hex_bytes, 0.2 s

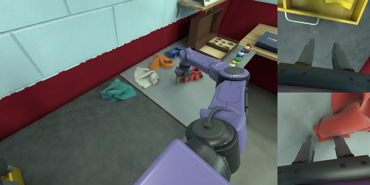R 299 629 658, 8 100 1, 98 -8 18, 46. L -402 474 61, -7 100 7, -68 -10 73, 42. Base. Head -43 49. Camera 645, 0 75 66, 100 0 0

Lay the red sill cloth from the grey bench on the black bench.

81182581B82E81280083C8008008008008008008E7800800800800800
